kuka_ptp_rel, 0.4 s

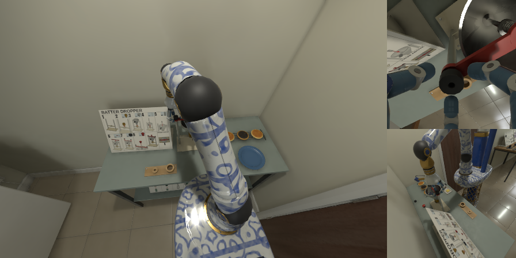R joints -32 26 -23 90 12 66 166, 529 128 287, 0 1 -100, -94 -34 -1, 42, tips 0 -29 146, 25 14 146, -25 14 146. Torso joints 587. Base. Camera 14 135 806, 61 -13 -78, -21 -98 0

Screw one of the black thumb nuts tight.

PTP_REL {A1 3.63, A2 -0.74, A3 5.20, A4 0.09, A5 -2.65, A6 -0.48, A7 -24.26}
GRIP(43.1)
SET_middle({middle_x 1.1, middle_y -0.3, middle_z 1.0})
